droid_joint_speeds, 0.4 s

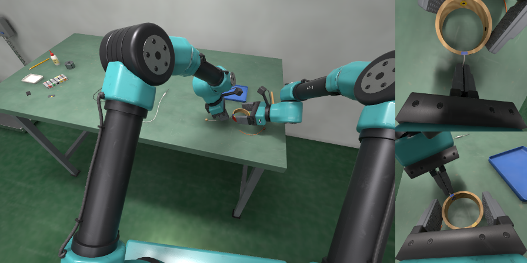R joints 5 47 92 70 49 47, 666 -110 902, 29 87 -39, 95 -32 0, 74. L joints -21 52 89 11 35 104, 655 -34 881, 2 -45 -89, -100 -4 -1, 0. Camera 46 9 1497, 64 8 -77, 12 -99 0

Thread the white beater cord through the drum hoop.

[0.00, 0.00, 0.00, 0.00, 0.00, 0.00, 0.27, 0.00, 0.01, -0.02, 0.00, 0.01, 0.00, 1.00]
